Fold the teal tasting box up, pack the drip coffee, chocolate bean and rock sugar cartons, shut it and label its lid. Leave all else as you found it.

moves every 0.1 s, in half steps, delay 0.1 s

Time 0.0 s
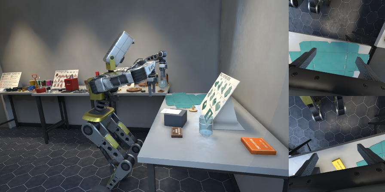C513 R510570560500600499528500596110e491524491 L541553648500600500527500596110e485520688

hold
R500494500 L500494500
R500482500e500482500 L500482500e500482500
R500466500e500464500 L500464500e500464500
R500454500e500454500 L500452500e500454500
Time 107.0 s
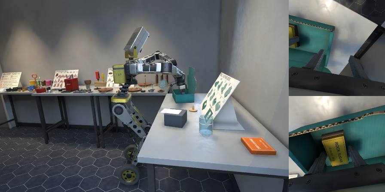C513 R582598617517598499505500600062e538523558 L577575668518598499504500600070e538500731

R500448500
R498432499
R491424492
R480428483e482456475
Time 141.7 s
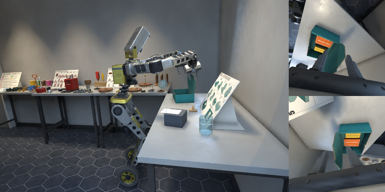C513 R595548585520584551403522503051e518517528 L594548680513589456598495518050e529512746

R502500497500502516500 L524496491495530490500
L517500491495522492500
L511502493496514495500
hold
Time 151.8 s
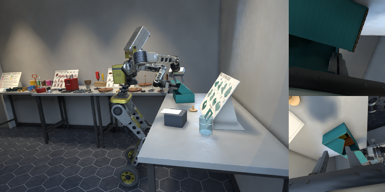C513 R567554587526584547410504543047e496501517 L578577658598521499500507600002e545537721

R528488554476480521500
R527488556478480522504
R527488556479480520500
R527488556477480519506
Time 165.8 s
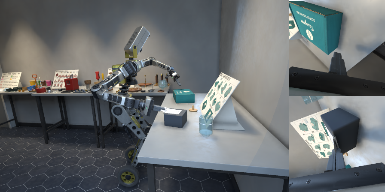C513 R526582502596529507471594515000e416554539 L586578677536573442517556581000e517516756

R504466498
R505448496
R497438498
R489442498
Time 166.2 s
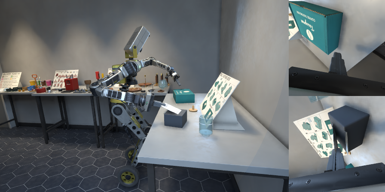C513 R527574502595530507470594516000e415550537 L586578677536573442517556581000e517516756

R493466500
R498490499
hold
hold
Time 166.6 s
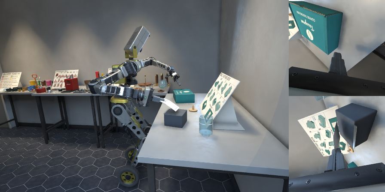C513 R526568501595530507469594516000e413545537 L586578677536573442517556581000e517516756

R507500516e498494499 L500498493504504498500
R515500537499498497500e497494501 L501496482508508495500
R526502562499494497500e497494501 L504492470512514491500
R535502582499492497500e500492496 L503488460517520487500
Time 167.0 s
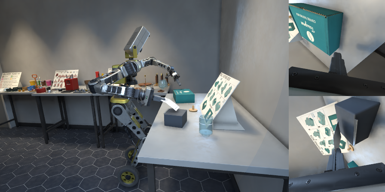C513 R528568507595529508470594515000e413545537 L586578674535575444522552583000e518516755

R545500592499490497500e509490485 L504486454520522486500
R552500596499488495500e519488472 L505486449523524486500
R562502591499488495500e538482453 L505484449523524486500
R571502584498488496500 L505486449521524485500
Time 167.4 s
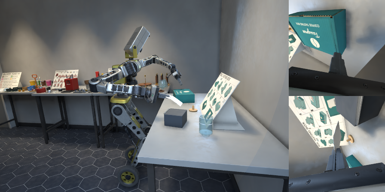C513 R538568527595526516472595512000e415542534 L587574664534580450542535584000e527511748

R577500579498488496500 L506484450521524485500
R580502573500488496500 L505486449522524487500
R579502575499490497500 L505484449520524486500
R574500579498492496500e640436434 L506484450521524485500
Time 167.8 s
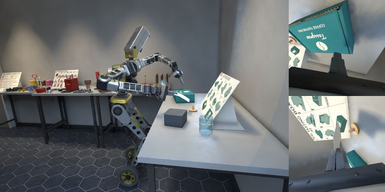C513 R555568545594523524475596509000e432537519 L589571653534584457559516579000e535505738

R569502588499492497500e648446451 L506484450523524486500
R562502591499492497500 L505484449523524486500
R554502597499492497500e632486490 L505484449521524485500
R544500601498492496500e623500504 L505484452521524485500e517478440
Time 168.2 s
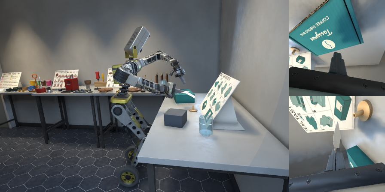C513 R570568565593521530476597507000e463526508 L590568642536586465574496567000e541500725

R538500604498492496500 L506486455520524486500e514478441
R530502606499492497500 L506486455519522488500
R520500607499492497500 L503490467514516492500
R510500611499492497500e611504548 L503492479509510493500
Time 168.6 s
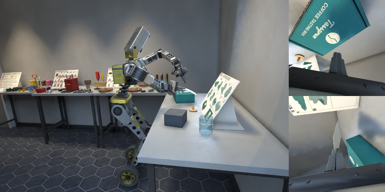C513 R577569588592519535478598504000e490527512 L591565632539588472583480552000e544496713

R500500612500492496500e605504554 L502496489
R492502610499490495500 L501500498501502498500
R484504605498490496500 L500500500
R480502595499492497500
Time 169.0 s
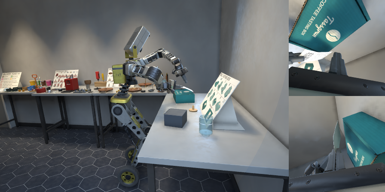C513 R576569612590516541481598502000e513529524 L592564630540587473584476548000e545495709

R480500572499492497500
R486500547
R493500524
R499500506500498500500
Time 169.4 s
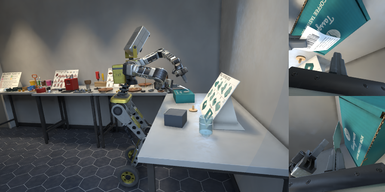C513 R572569626588515545483598501000e524533535 L592564630540587473584476548000e545495709

hold
hold
R502514501 L508522491
R503528502500502500500 L516544481500502500500
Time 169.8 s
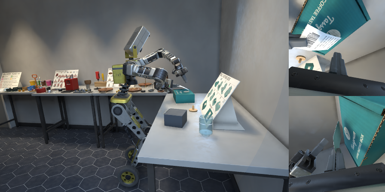C513 R572569626588515545483599501000e524533535 L592564630540587473584476548000e545495709

R505536503 L518554478
R505534503500502500500 L516548481
R502532501 L510528487
R499530502 L505512496
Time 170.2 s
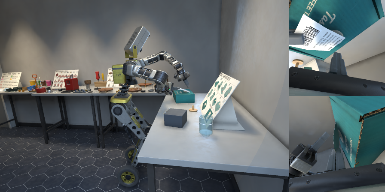C513 R573577627589515544483598501000e525537537 L596575625540587472585476547000e548501704

R499520502 L500522500
L499540502e504514493
L500540500
R501500498500500500510 L500530500
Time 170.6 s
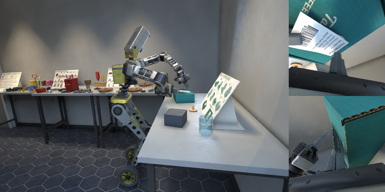C513 R573580627589515544483598501000e525540538 L596581625540587472585476547000e549504702

R501498498500500500508 L500516500
R500496500500500500506
R500496500
R501496498
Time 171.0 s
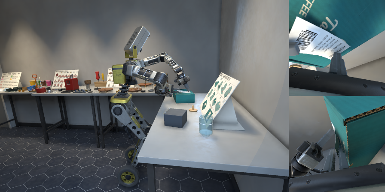C513 R573580627589515544483599501014e525540538 L596583625540587472585476548000e550506702

hold
R499498502
R485498502
R470498503
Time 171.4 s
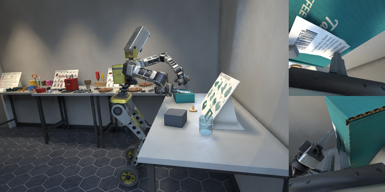C513 R573579627589515544483599501014e525540538 L596583625540587472585476548000e550506702

R466498503
R467496501500500500506 L497504501
R473498491501494498500 L487490502
R479498476502486497512 L470478503
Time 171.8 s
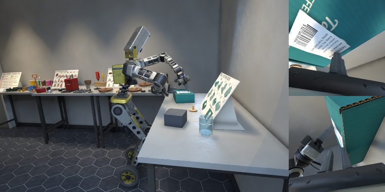C513 R565578627588515545483599501020e524541537 L596583625540587472585476548000e550506702

R479494462503476495500 L458480503
R472496450505470496512 L454498503
R467496445506468494500e398480420 L470516503e499496502
R466502444503468495507e388494430 L490526501e502506497
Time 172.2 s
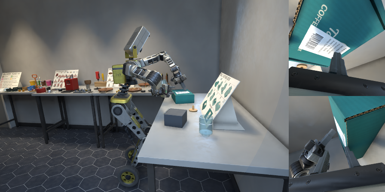C513 R560576619579509561487599502044e513536525 L587581626540587472585476548000e548502704

R473504451499474497500e409490453 L498520499e503508495
R480508463498482499500 L497506501
R490510478499490502500 L490492505
L475480506
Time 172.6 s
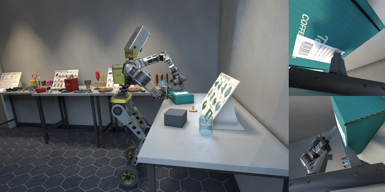C513 R555576610567506574490600501050e495534514 L586583625540587472585476548000e549503704

R500500500 L460480504
L453496504
L468516502
L490528501e504510493
